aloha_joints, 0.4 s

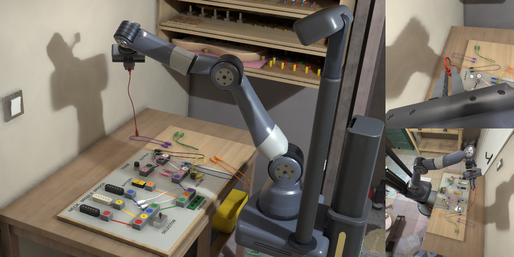R joints -14 42 28 -43 93 64, 671 -8 432, 35 -61 -71, -86 -51 1, 11. Torso joints 508. Base. Camera -272 1505 1035, 37 -82 -43, -90 -43 5
[-0.236, 0.730, 0.491, -0.745, 1.627, 1.109, 0.10, 0.508, 0.000, 0.000, 0.000]

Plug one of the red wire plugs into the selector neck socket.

[-0.304, 0.781, 0.404, -0.777, 1.705, 1.121, 0.00, 0.508, 0.000, 0.000, 0.000]
